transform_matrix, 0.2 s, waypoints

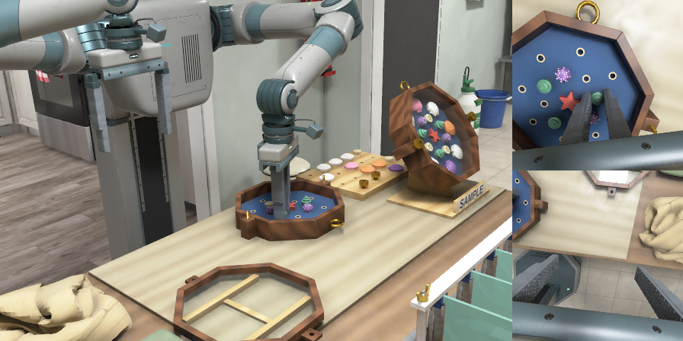R 462 -381 266, 0 0 -100, 0 -100 0, 128. L 571 -102 41, 0 0 -100, 39 -92 0, 21. Base. Camera 1359 -962 566, -66 66 -34, 72 69 -5
right matrix: 1.000 0.000 -0.001 0.462 0.000 -1.000 0.000 -0.381 -0.001 0.000 -1.000 0.266; gripper: 0.128
left matrix: 0.922 0.386 0.004 0.571 0.386 -0.922 0.000 -0.102 0.004 0.001 -1.000 0.041; gripper: 0.021
base: 0.000 0.000 0.000

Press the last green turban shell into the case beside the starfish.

right matrix: 1.000 0.000 -0.003 0.464 0.000 -1.000 0.000 -0.381 -0.003 0.000 -1.000 0.265
left matrix: 0.922 0.386 0.002 0.572 0.386 -0.922 0.002 -0.101 0.003 -0.001 -1.000 0.040; gripper: 0.036
